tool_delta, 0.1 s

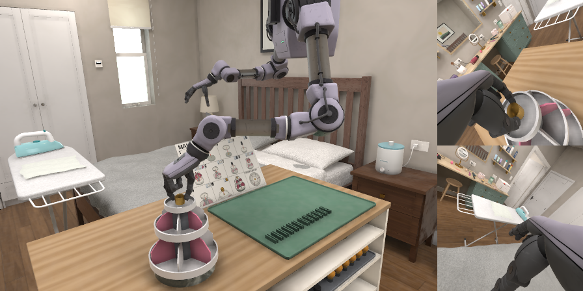R -122 199 1612, -19 98 -2, -98 -19 7, 96, tips 15 -12 123, 26 105 124, 5 106 125, -16 106 122, -40 102 103. L -127 366 795, 1 100 -1, 100 -1 7, 13, tips 15 -27 124, 22 -65 125, 5 -44 63, -12 -42 57, -28 -39 51. Base. Camera 603, -1 26 96, 100 4 0

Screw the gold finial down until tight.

R500500500500500500500t500500500 L501498500501501561487t501494498i499508498m500500500r500499499l500500500 B500500500
